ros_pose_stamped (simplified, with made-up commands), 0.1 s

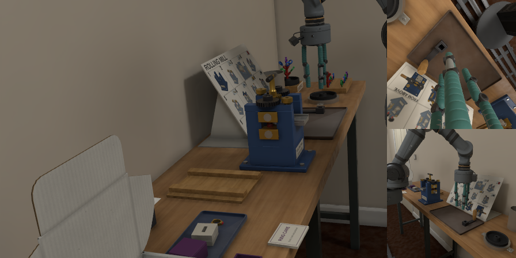R 405 -339 122, 0 1 -100, -100 0 0, 48. Base. Camera 82 1393 511, 41 -87 -28, -91 -39 -12
pose: {position: {x: 0.4048, y: -0.3393, z: 0.1222}, orientation: {x: -0.706, y: 0.708, z: 0.004, w: 0.002}}
gripper: {position: 0.0481}
base: {forward: 0.0000, left: 0.0000, turn_left: 0.000}

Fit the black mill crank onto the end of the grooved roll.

pose: {position: {x: 0.4037, y: -0.3693, z: 0.1062}, orientation: {x: -0.706, y: 0.709, z: -0.001, w: 0.001}}
